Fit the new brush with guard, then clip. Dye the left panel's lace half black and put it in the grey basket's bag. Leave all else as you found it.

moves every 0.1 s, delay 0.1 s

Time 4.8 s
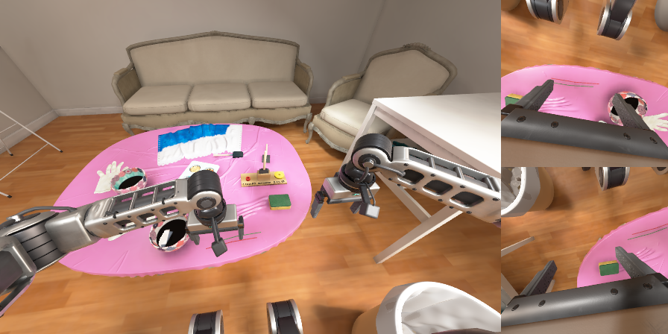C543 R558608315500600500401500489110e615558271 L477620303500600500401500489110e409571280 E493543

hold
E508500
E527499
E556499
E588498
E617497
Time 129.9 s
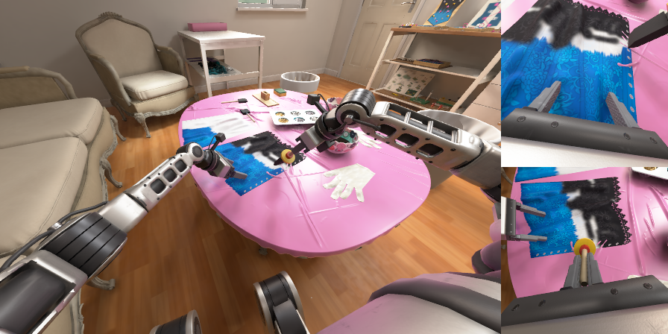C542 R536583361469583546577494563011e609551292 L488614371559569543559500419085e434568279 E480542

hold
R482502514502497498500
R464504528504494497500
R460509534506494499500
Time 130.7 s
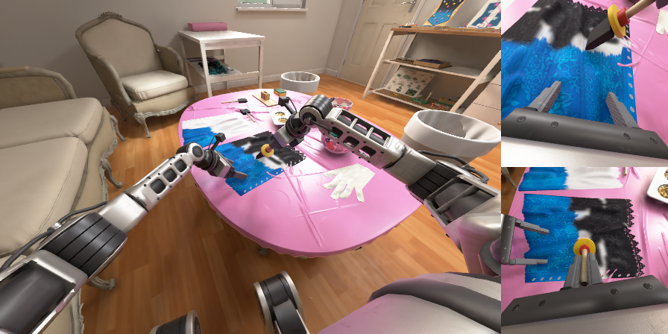C542 R520589376466580550572488568011e592563304 L488614371559569543559500419085e434568279 E480542

R501507500500500500500
R509504489497501498500
R518503479495501496500
R522502475494500496500
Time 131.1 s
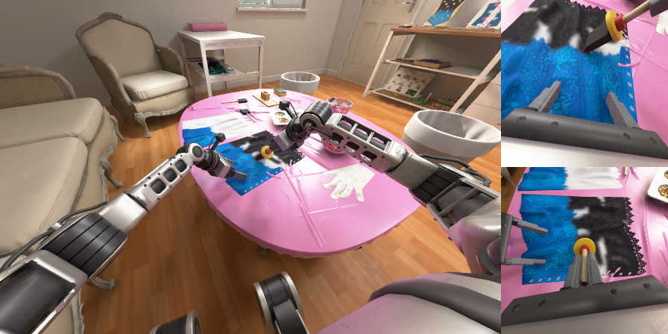C542 R521591375466578552572487568011e594564303 L488614371559569543559500419085e434568279 E480542

R523502476494500496500
R523502477494501496500
R521503479494501496500
R514503486495500497500
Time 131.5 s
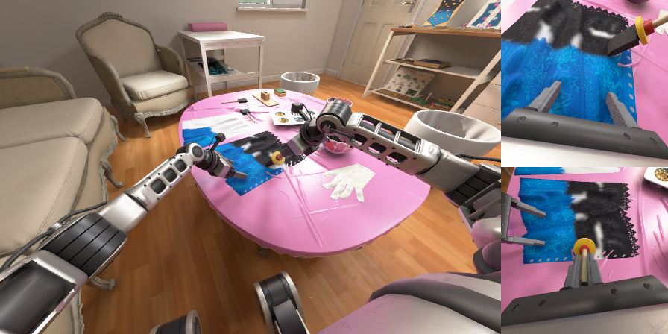C542 R530590365469582548572488568011e603559297 L488614371559569543559500419085e434568279 E480542

R507503494
R504495497
R503489498
R501498500499500499500
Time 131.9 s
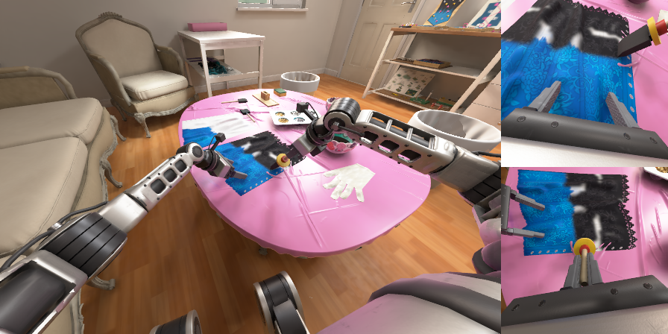C542 R533588362470584545572488569011e606556295 L488614371559569543559500419085e434568279 E480542

R500512500
R500514500
R501507499
R505506496
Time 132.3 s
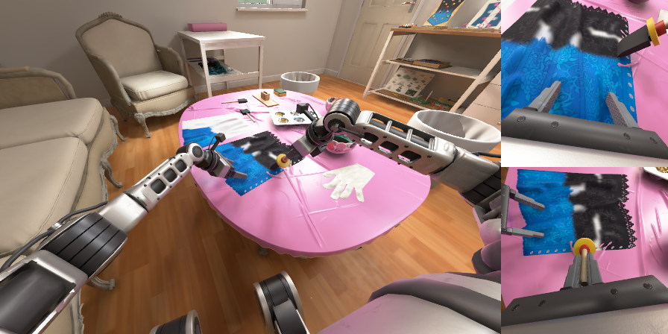C542 R533589363470584546571488569011e606556295 L488614371559569543559500419085e434568279 E480542

R509505493497501498500
R507505494
R504503497
R502492502
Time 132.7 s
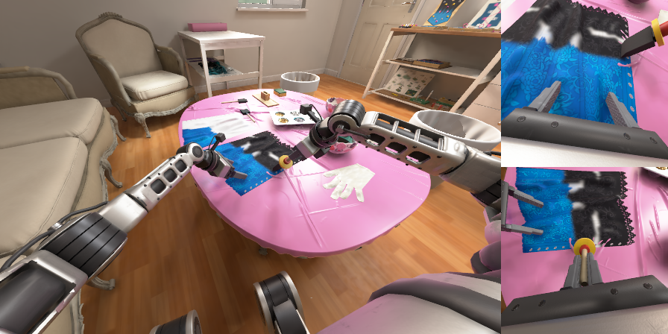C542 R535589361470584546572488569011e608554293 L488614371559569543559500419085e434568279 E480542

R501481511
R498483529502499501500
R495495543505499503500
R491508548506500504500
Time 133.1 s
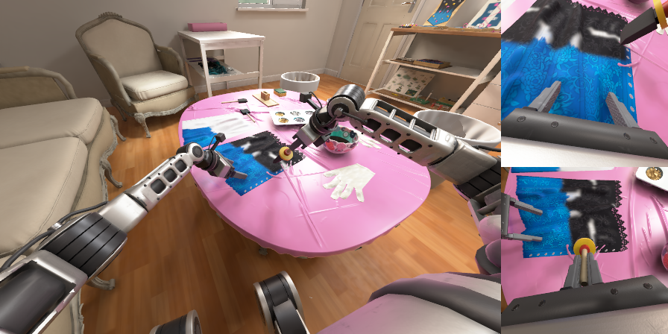C542 R535584369470584545571488569011e605555297 L488614371559569543559500419085e434568279 E480542

R487514544506500504500
R489520530504500503500
R493522517503500501500
R497515507
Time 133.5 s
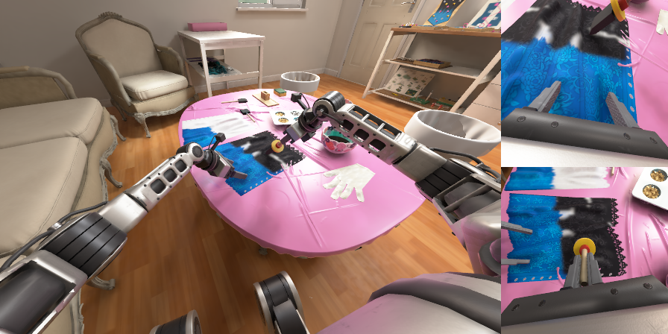C542 R531589383466580550572487569011e595561303 L488614371559569543559500419085e434568279 E480542

R500507500500500500500
R508505489497500498500
R514504478495500497500
R518503472494500496500
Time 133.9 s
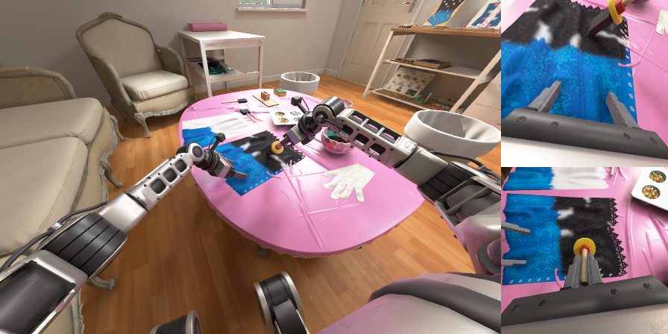C542 R531591384466578552572486568011e596562302 L488614371559569543559500419085e434568279 E480542

R518503471493501496500
R518503471493501496500
R517503473493500496500
R511503482
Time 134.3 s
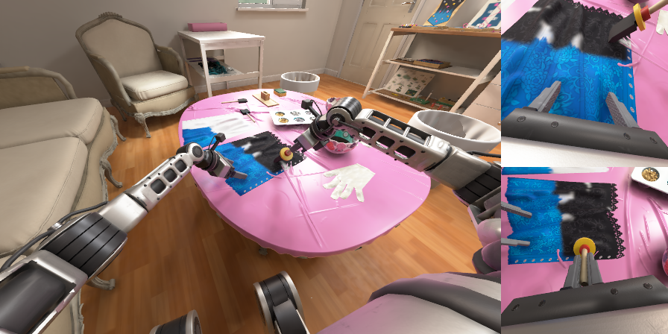C542 R539590371469582548572487568011e605557296 L488614371559569543559500419085e434568279 E480542

R505503492
R503495496
R503489497
R501498499499500499500
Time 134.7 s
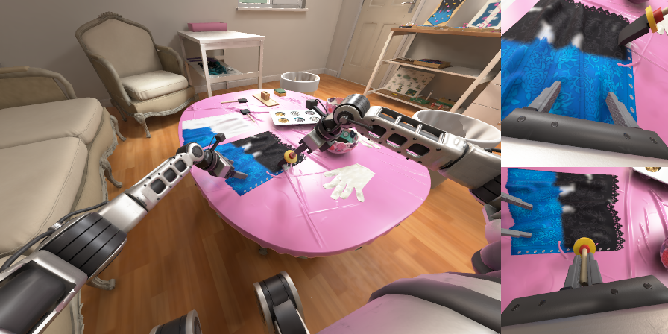C542 R541588368471585544571488569011e608554293 L488614371559569543559500419085e434568279 E480542

R500513500
R499514501
R501507499
R506505491497501498500
